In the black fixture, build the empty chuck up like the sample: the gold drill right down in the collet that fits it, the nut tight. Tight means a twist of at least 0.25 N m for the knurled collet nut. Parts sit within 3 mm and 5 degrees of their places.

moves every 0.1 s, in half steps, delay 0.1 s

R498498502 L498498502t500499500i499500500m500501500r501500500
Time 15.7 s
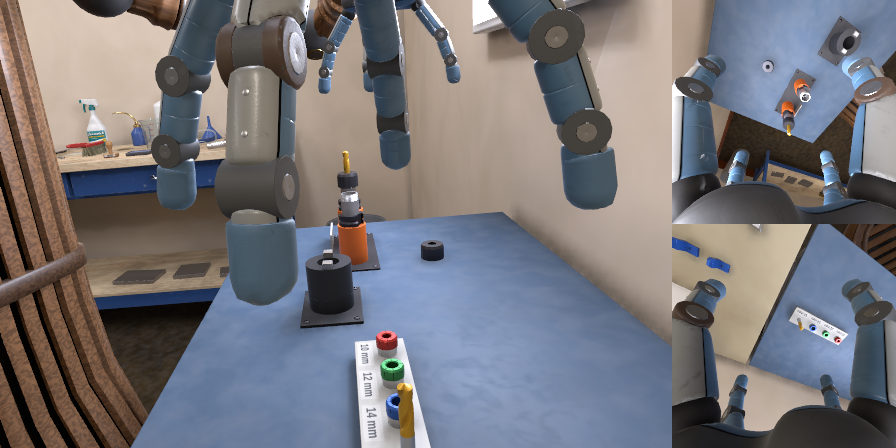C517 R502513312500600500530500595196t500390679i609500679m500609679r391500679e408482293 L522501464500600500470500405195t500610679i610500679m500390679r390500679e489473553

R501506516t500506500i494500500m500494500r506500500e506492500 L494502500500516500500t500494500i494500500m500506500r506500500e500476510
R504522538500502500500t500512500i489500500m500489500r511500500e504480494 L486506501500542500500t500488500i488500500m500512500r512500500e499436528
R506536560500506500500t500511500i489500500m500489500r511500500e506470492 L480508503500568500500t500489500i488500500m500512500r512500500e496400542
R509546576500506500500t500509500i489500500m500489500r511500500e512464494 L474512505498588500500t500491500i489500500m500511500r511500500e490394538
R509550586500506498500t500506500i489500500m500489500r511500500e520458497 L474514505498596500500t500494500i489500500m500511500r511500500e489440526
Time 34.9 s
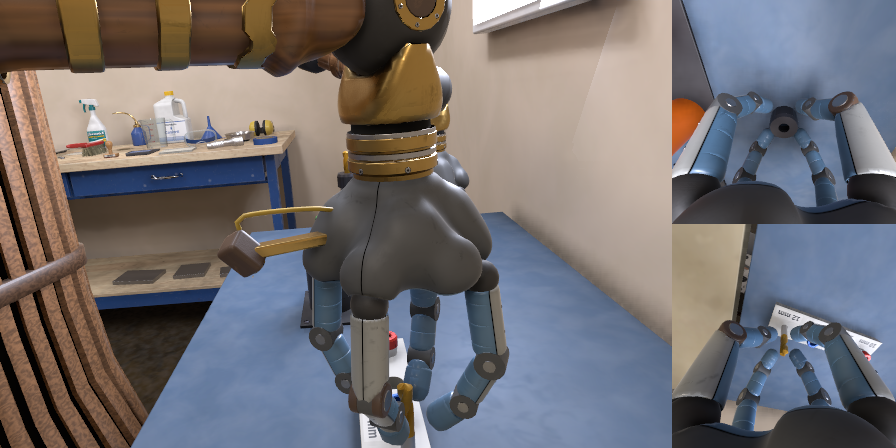C517 R509561331500600500542500591031t500474679i525500679m500525679r475500679e411482295 L539578463500600500570500571050t500535679i535500679m500465679r465500679e488481551

Rt500504501i494500500m500495500r505500500 Lt500495500i494500500m500505500r505500500
Rt500504501i494500500m500494500r505500500 Lt500495500i494500500m500505500r505500500
Rt500505500i494500499m500494500r505500500 Lt500495500i494500500m500505500r505500500
Rt500506500i493500500m500494500r506500500 Lt500501500i499500499m500505500r502500500
Rt500506499i494500499m500494499r506500499 L500500500t500496498i493500496m500506497r507500497
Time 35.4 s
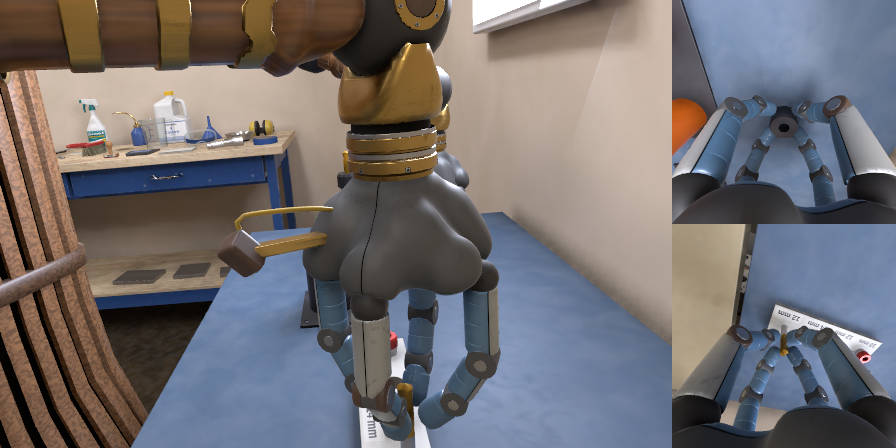C517 R509561331500600500542500591016t500481679i516500679m500517679r482500679e411482295 L539578463500600500570500571039t500529679i529500680m500470680r470500680e488481551

Rt500506500i494500500m500494500r506500500 Lt500488494i482500490m500517491r518500491
Rt500506499i498500499m500494499r501500499 Lt500481490i472500485m500526485r527500485
Rt500504498i493500496m500493496r507500496 Lt500480489i470500483m500528484r529500483
Rt500510493i482500488m500482488r518500489
Rt500517488i472500481m500473481r528500482
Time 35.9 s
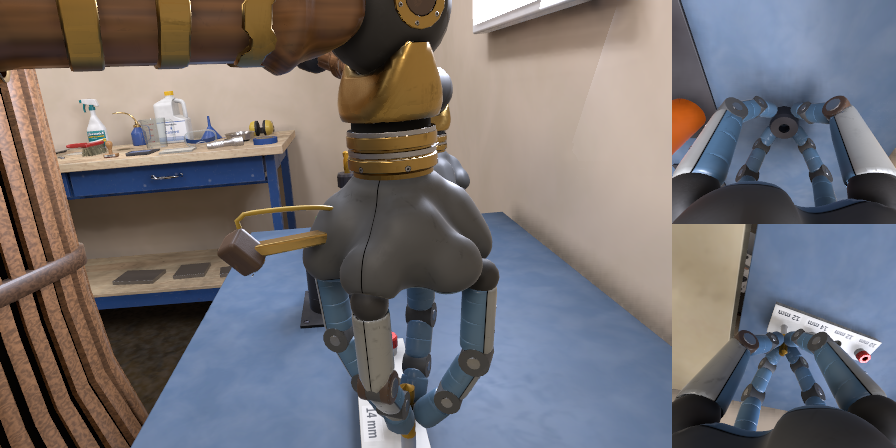C517 R509561331500600500542500591008t500486679i513500679m500513680r485500679e411482295 L539578463500600500570500571035t500527678i527500678m500472678r472500678e488481551

Rt500519487i471500479m500471479r529500480
R498482502i471500480m500472480 L496492500
R496458502 L496482500
R495442514 L498474502
R492440538e518474501 L498472502
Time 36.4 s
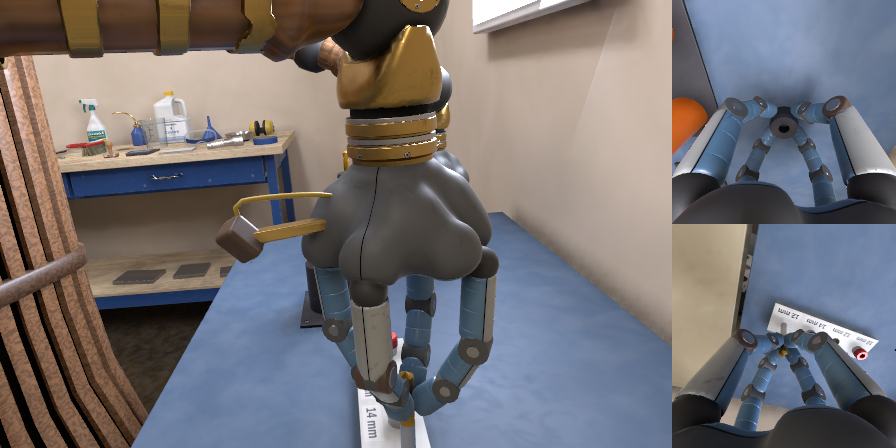C517 R509555332500600500542500591006t500487678i511500678m500512678r486500678e411480294 L539576463500600500570500571035t500527678i527500678m500472678r472500678e488480552

R486448559e522476505 L498464500
R485458569 L498454500
R483464579 L498458500
R481466587 L498474500
R480466595e539496524
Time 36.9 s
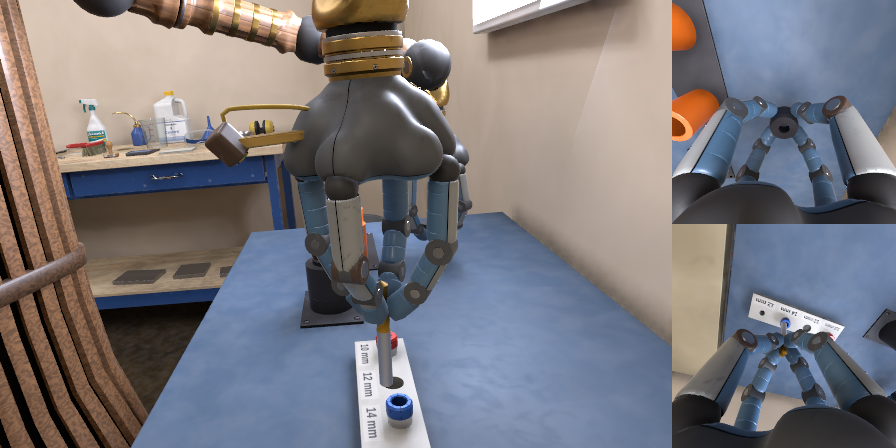C517 R506543349501600500542500591005t500487678i511500678m500512678r486500678e416476296 L539567463500600500570500571035t500527678i527500678m500472678r472500678e488476553

R480466601e545490528 Li472501484r528499484
R478464603e547492532
R478462603e549492536
R478464603e552492540 L498496500
R478464601e554492544 L498496500
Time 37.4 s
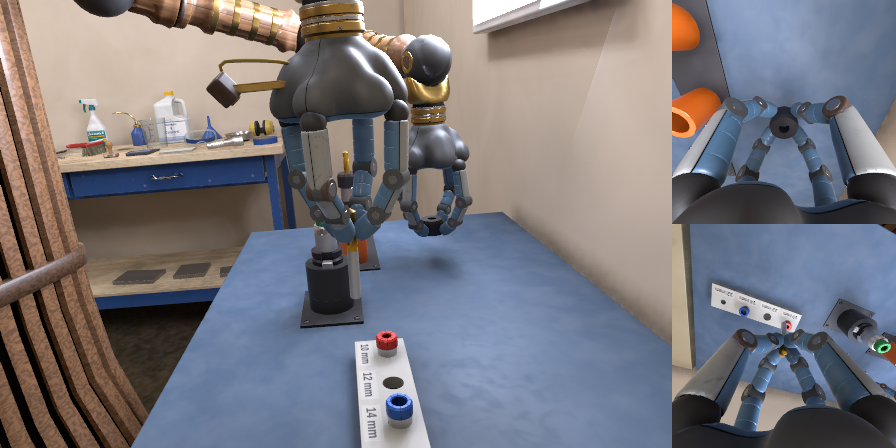C517 R500534377501600499542500591005t500487678i511500678m500512678r486500678e428473304 L539566463500600500570500571035t500527678i527500678m500472678r472500678e489475553

R478464601e554492548
R478464601e556486552
R480468591e552458542
R483476571e541452532
R486478557e533472533
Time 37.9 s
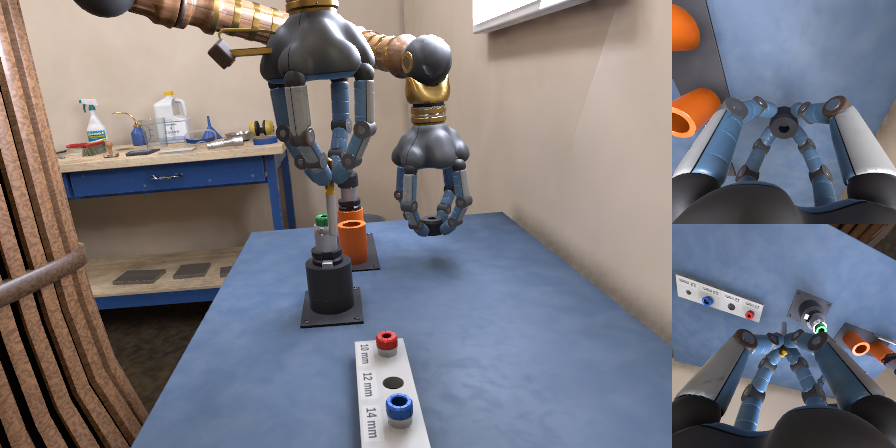C517 R495525403500600499542501591005t500487678i511500678m500512678r486500678e442465316 L539566464500600500570500571035t500527678i527500678m500472678r472500678e489475553

R486482551e527490531
R488486551
R488492551
R490498538 Li472502485m502528484
R493502518
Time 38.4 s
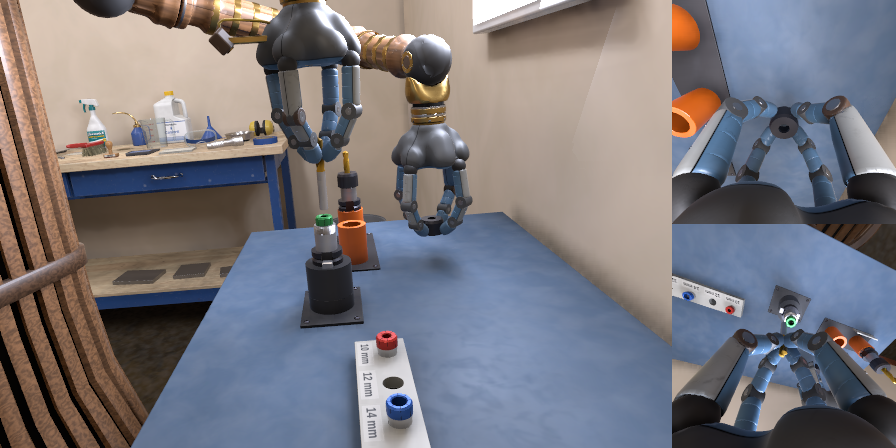C517 R492522418500600500542500591005t500487678i511500678m500512678r486500678e449464325 L539566464500600500570500571035t500527678i527500678m500472678r472500678e489476553

R496502504
hold
hold
hold
hold
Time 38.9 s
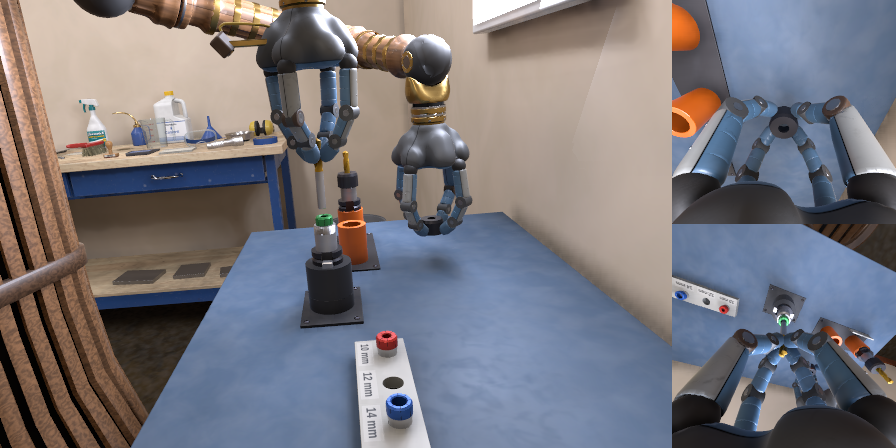C517 R492523419500600500542500591005t500487678i511500678m500512678r486500678e449464325 L539566463500600500570500571035t500527678i527501679m501472678r473500678e489476553

R498504498i472500481m499472480r528501481
R500510498
R500514498
R498512498
R496510498 Li471501484m500528484r528501484
R496510500
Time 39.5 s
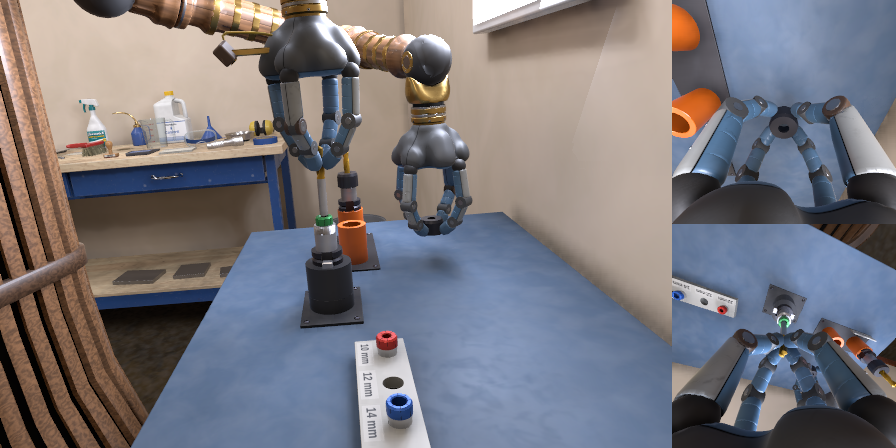C517 R493526419500600500542500591005t500487678i511500678m500512679r486500678e449466325 L539566464500600500570500571035t500527678i527501679m501472678r473500678e489476553

hold
hold
hold
R496508496
R496518496
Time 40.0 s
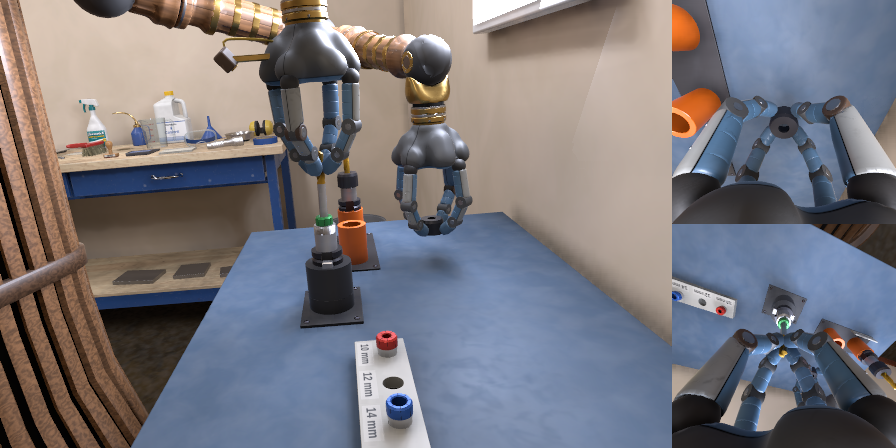C517 R492527419500600500542500591005t500487678i511500678m500512679r486500678e448467325 L539566464500600500570500571035t500527678i527501679m501472678r472500678e489476553

R496526496
R496530498e496514500
R496530498e498512502
R498528498e498514502
R498522498
